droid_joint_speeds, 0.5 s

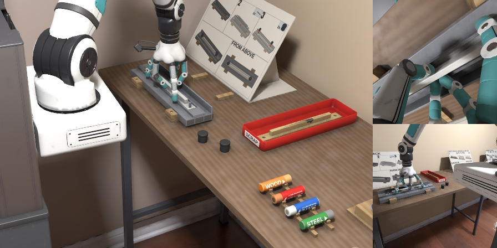R joints -41 40 103 0 36 36, 458 354 912, 0 0 -100, 99 10 0, 15, tips 0 -15 146, 90 -29 144, 8 13 146, -8 13 146, -91 -30 144. Torso joints 755. Camera -212 -1262 1812, 35 78 -51, 92 -40 2

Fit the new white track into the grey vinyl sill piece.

[0.00, 0.00, 0.00, 0.00, 0.00, 0.00, 0.79, 0.000, -0.010, 0.001, 0.031, -0.011, -0.022, 0.006, 0.006, 0.001, -0.005, 0.007, 0.000, -0.030, -0.011, -0.021, 0.000]
